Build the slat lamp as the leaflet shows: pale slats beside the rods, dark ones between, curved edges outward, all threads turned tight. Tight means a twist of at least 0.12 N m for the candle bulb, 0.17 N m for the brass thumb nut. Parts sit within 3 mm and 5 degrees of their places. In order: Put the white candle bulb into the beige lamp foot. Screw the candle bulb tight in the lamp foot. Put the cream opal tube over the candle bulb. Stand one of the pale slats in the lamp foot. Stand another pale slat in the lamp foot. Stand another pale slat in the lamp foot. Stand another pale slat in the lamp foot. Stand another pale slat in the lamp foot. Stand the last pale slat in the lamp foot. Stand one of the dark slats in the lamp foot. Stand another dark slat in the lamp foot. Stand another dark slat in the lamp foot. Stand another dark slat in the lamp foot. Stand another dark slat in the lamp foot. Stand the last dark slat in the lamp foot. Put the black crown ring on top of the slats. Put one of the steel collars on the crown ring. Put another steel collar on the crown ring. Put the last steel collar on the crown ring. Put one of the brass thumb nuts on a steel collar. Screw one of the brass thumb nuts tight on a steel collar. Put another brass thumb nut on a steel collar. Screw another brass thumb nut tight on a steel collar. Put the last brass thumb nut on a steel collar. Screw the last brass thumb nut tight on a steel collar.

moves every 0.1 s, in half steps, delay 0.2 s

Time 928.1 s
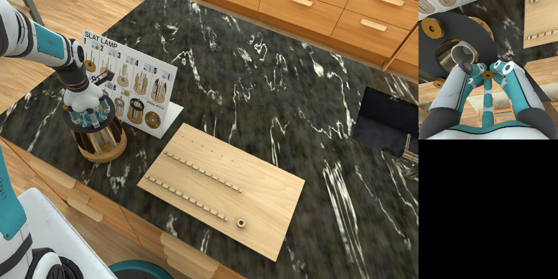C557 R418681383500600499491499400021t500481647i518494647m510514648r489515647l483494647e427550309

R500498496502570499500
R500498496500598500500i489504494l510502494
R500498496500606500500t500509496i489505494m493492495r506490494l510502495
R500498496500606500500
R500498496500606500500
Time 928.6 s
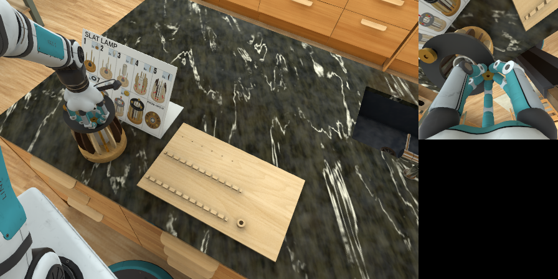C557 R418682383500600499434499425019t500483647i516493647m511513646r490515647l483495646e427550309

R500498496500608500500
R500498496502608499500
R500498496502606499500i490506495l511501495
R500498496500606500500
R501498497500608500500
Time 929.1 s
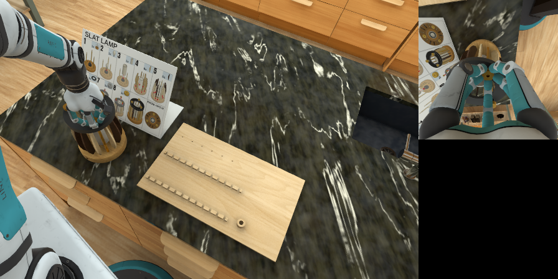C557 R418682383500600500401500515019t500483647i516494647m510514646r489514647l483495646e427550308

R501498497500608500500
R500498496500606500500
R501498497500606500500
R501498497500608500500
R500498496502608499500
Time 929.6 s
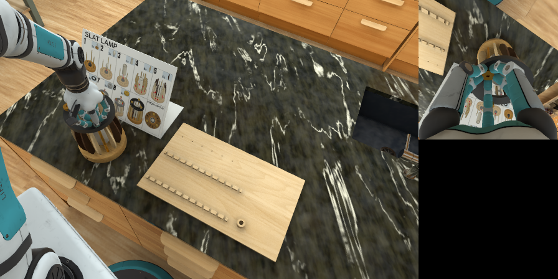C557 R418682383500600500459500591019t500483647i516495647m510514647r489515647l483495646e427550308

R500498496502606499500
R500498496500606500500
R501498497501608502500
R500498496502608499500
R500498496502606499500
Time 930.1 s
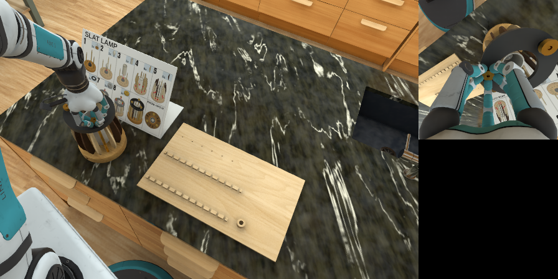C557 R418682383500600500554500584019t500483647i517495647m510514647r489515647l483495646e427550308

R500498496500606500500
R500498496500608500500
R500498496500608500500
R500498496500606500500
R500498496500606500500
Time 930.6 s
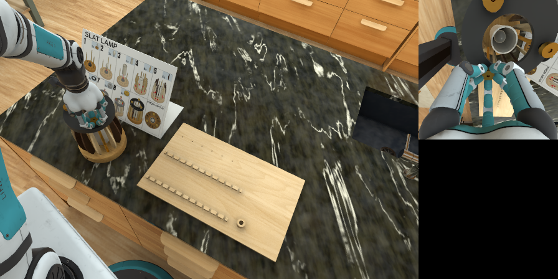C557 R418682383501600500600499510019t500483647i517495647m510514647r489515647l483495646e427550308

R500498496500608500500
R500498496502608499500t500505497i493503496m495494496r505494496l506501497
R500498496502606499500t500501500i499501500m499499500r501499500l501500500
R500498496500594500500t500499500i501500500m500501500r500501500l499500500
R500498496500554500500m500501500r499501500
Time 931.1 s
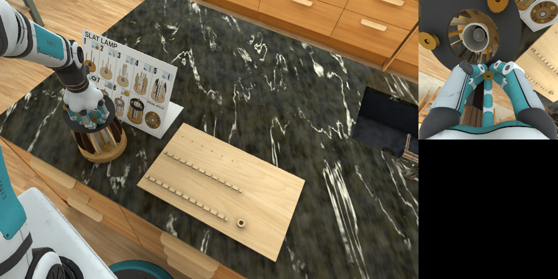C557 R418682383501600500562500422020t500483647i517494647m510514647r489515647l483495646e427550309

R500500496500518500500t500499499i501500499m500501499l499499499
Rm501501500r499501500
Rt500496500i504500500m502504500r497503500l496498500
Rt500495500i504499500m502504500
Rm502503500r498502500
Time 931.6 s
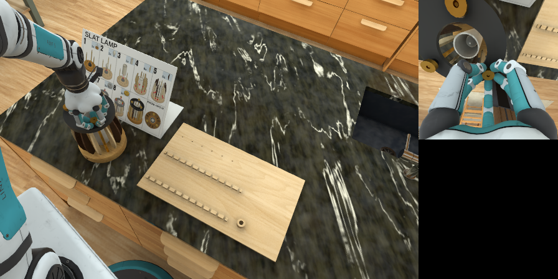C557 R418682383500600500532500405025t500480647i520493647m512516647r488517647l481494646e427550309

R501496497500486500500t500499499i501499499
R501496497500446500500
R501498497500410500500t500501500
R501498497500396500500
R501498497500394500500
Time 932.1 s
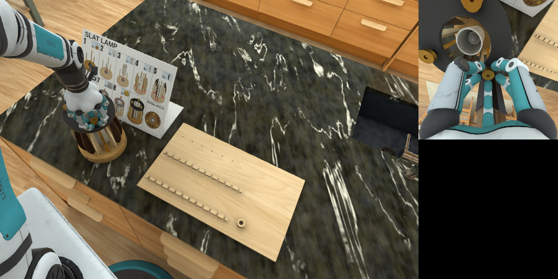C557 R418682383501600500556499417031t500477646i522493646m514519647r486519647l478493647e427550309

R501498497500394500500
R500498496500392500500
R498498496500392500500r501500500
R499498498500394500500
R501498497498394501500
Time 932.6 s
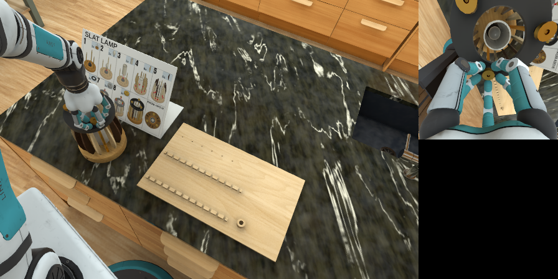C557 R418682383501600500599499512031t500477647i522492646m514519647r486519647l478493647e427550308

R503498496498392501500
R501498497501392502500
R501498497501394502500
R500496496500394500500
R500496496500394500500
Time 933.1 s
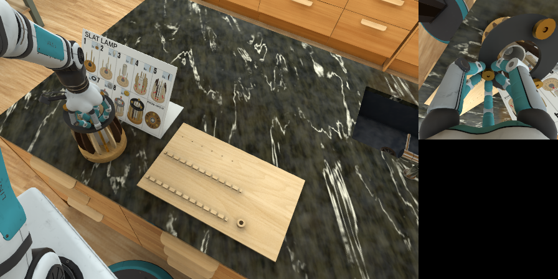C557 R418682383500600501552500585031t500477647i522492646m514519647r487519647l478493647e427550308

R498498496500392500500
R501498497500392500500
R501498497500394500500
R501498497500394500500
R501498497500392500500
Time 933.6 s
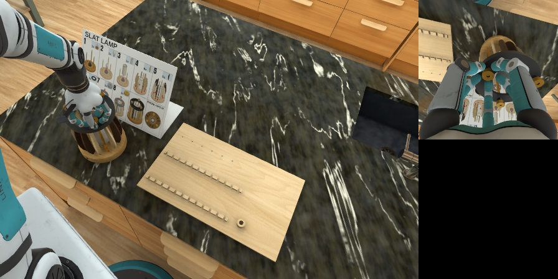C557 R418682383499600500457500590031t500477647i522492646m514519647r487519647l478493647e427550308

R501498497500392500500
R500498496500394500500
R500498496500394500500
R501498497500392500500
R501498497500392500500
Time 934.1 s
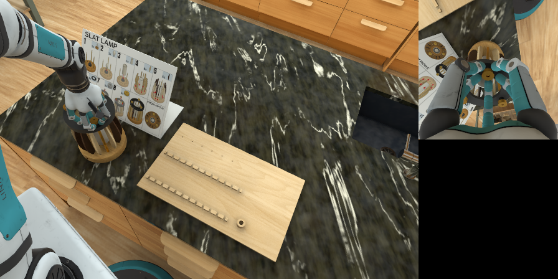C557 R418682383499600499400499503031t500477647i522492646m514519647r487519647l478493647e427550309

R500498496500394500500
R498498496500394500500
R499498498500394500500t500502500m499498500r501498500l501500500
R501498497501392502500t500505500i496502501m497495500r503495500l505501500
R500498496501396502500t500506500m496495500
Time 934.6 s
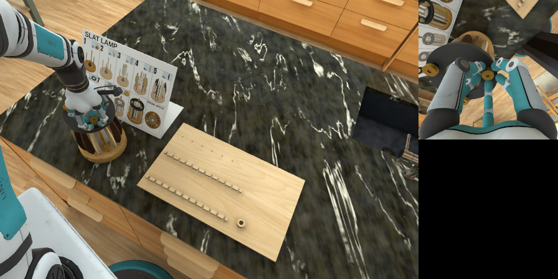C557 R418682383500600499443499418030t500477647i522492646m514519647r487519647l478493647e427550309

R500498496500430500500t500506500i495502500m496495500r504495500l505502500
R500498496500470500500t500501499i494502499m496495499r504495499l505502499
Ri494502499m499499499r501499499l503501500
Rt500505498i497501499m497495498r503496498l503501499
R501498497500504500500t500509497i493502496m495492495r506493495l507503496
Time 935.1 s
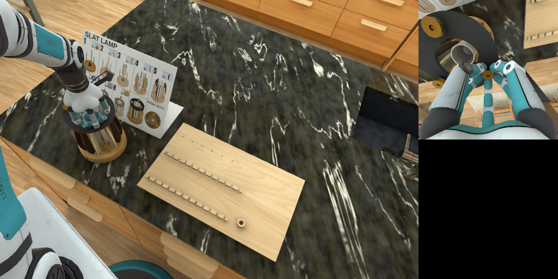C557 R418682383500600499493499400021t500480648i518494647m510515648r490514648l483494647e427550309

R501498497500536500500t500511496i490503494m493490494r507491494l510504494
R501498497502578499500r507491494
R500498496502602499500m493489494r506490494
R500498496500608500500t500510495i489504494m493488493r507488493l510503494
R500498496500608500500t500511494i488504493m492487492r508487492l512504493
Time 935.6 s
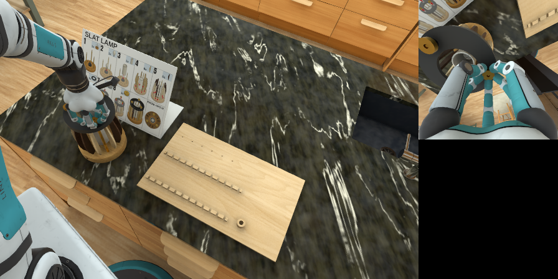C557 R418682383500600500447500415019t500482648i517494647m510515647r490514647l484494646e427550309

R500498496500606500500t500512494i487505493
R500498496500606500500
R502498495500608500500
R502498495500608500500
R500498496500606500500
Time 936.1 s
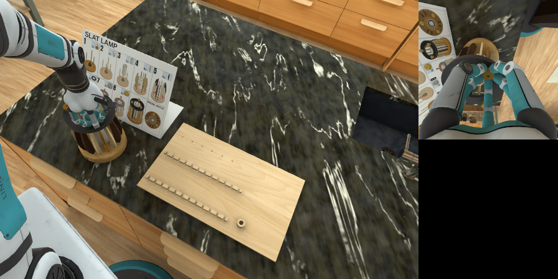C557 R418682383500600500400500499019t500482647i517495647m509515647r490514647l484494646e427550309

R500498496500606500500
R500498496500606500500
R500498496500608500500
R500498496500608500500
R500498496500606500500
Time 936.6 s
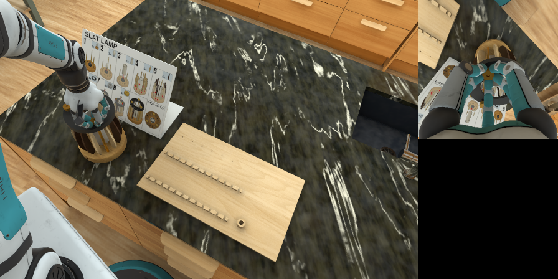C557 R418682384499600500436500577019t500482647i517495647m509515647r490514647l484494646e427550309

R500498496500606500500
R500498496500608500500
R500498496500608500500
R500498496500606500500
R500498496502606499500r505485492l512502494
